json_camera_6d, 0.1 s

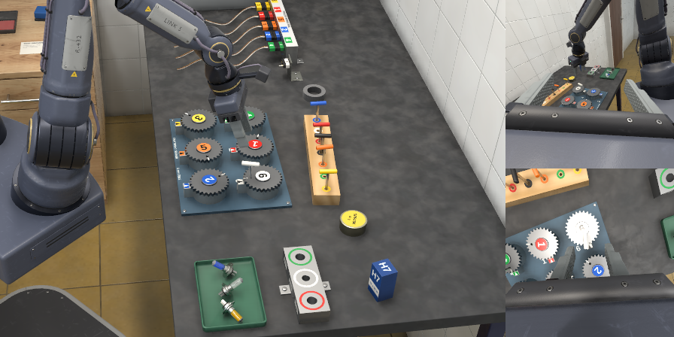R -18 -74 1818, 28 77 58, -12 63 -77, 45. L -368 -413 1914, 62 56 -54, -77 57 -29, 110. Camera 1271, 3 -77 -63
{"right": {"position": [-0.018, -0.074, 1.818], "rotation": [0.951, -0.147, -0.272, -0.124, 0.625, -0.771], "gripper": 0.045}, "left": {"position": [-0.368, -0.413, 1.914], "rotation": [-0.148, -0.598, -0.788, -0.767, 0.572, -0.291], "gripper": 0.110}}

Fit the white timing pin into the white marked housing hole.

{"right": {"position": [-0.033, -0.087, 1.798], "rotation": [0.893, -0.268, -0.360, -0.124, 0.623, -0.772], "gripper": 0.060}, "left": {"position": [-0.368, -0.413, 1.915], "rotation": [-0.148, -0.597, -0.788, -0.766, 0.574, -0.291], "gripper": 0.110}}
